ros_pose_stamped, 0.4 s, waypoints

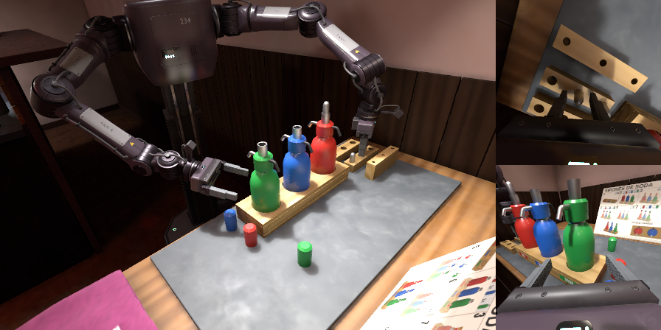R 580 0 122, 63 75 -21, 77 -64 0, 104. L 547 485 65, -1 0 -100, 62 -78 0, 42. Base. Camera 1194 -212 585, -79 31 -53, 42 91 -8
right_pose: {position: {x: 0.5800, y: -0.0004, z: 0.1217}, orientation: {x: -0.704, y: -0.330, z: -0.571, w: 0.266}}
right_gripper: {position: 0.1038}
left_pose: {position: {x: 0.5468, y: 0.4849, z: 0.0648}, orientation: {x: 0.944, y: 0.330, z: -0.003, w: 0.001}}
left_gripper: {position: 0.0424}
base: {forward: 0.0000, left: 0.0000, turn_left: 0.000}

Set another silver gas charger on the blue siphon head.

right_pose: {position: {x: 0.5801, y: -0.0004, z: 0.1216}, orientation: {x: -0.704, y: -0.329, z: -0.571, w: 0.266}}
left_pose: {position: {x: 0.5475, y: 0.4851, z: 0.0645}, orientation: {x: 0.944, y: 0.330, z: -0.003, w: 0.001}}
left_gripper: {position: 0.0124}
